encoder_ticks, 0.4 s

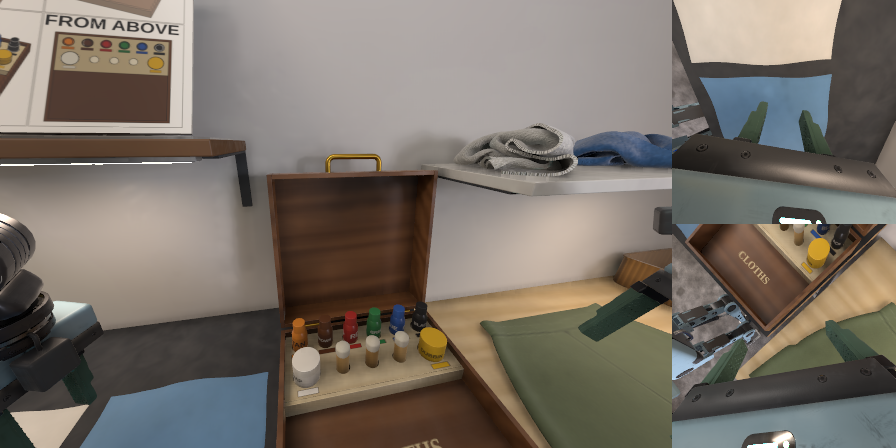R joints 54 88 19 129 123 -95 -13, 349 -335 179, 21 40 -89, 88 -47 -1, 110. L joints 139 58 -86 118 -77 102 -42, 444 278 100, 2 4 -100, 97 -23 1, 45. Torso joints 305. Base. Head -9 20. Camera 236 -13 397, 93 -14 -34, -15 -99 0
2662,3048,2261,3513,3445,968,1895,110,3626,2711,1068,3392,1174,3212,1568,45,305,0,0,2048,1951,2276

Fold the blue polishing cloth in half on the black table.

2657,3054,2253,3507,3442,976,1886,110,3624,2704,1066,3384,1172,3212,1566,45,305,-50,16,2071,1951,2276
